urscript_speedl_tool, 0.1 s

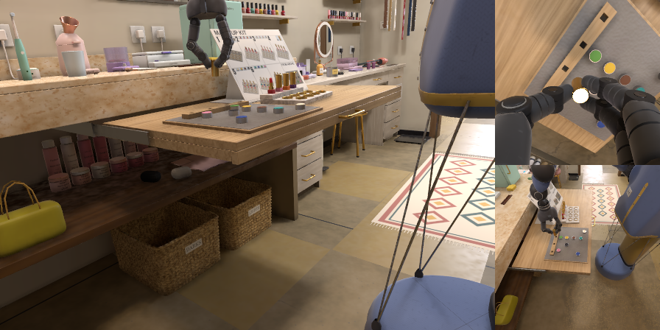R -98 12 1023, 4 100 0, 100 -4 -9, 8, tips 0 -16 175, 15 15 178, -15 14 178. Base. Camera 987, -2 31 95, 100 7 0

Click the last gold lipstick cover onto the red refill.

speedl(in_tool([0.194, 0.141, -0.003, -0.03, 0.02, 0.00]), a=5)
rq_move(255)
set_thumb([0.000, 0.000, 0.000])
set_index([0.000, 0.000, 0.000])
set_middle([0.000, 0.000, 0.000])
set_base([0.000, 0.000, 0.00])
